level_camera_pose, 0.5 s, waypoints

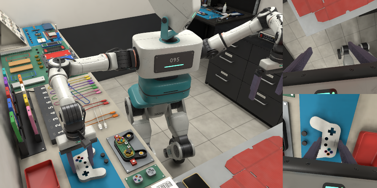R -223 743 582, 0 100 0, -87 0 -49, 57. L 540 591 842, 0 100 0, -96 0 -29, 128. Base. Camera 766, 0 57 82, 100 0 0
R444686396500600500413500451057 L635648461500600500404500471128 B500500500

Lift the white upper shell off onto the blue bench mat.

R444687396500600500413500451069 L635648460500600500404500471128
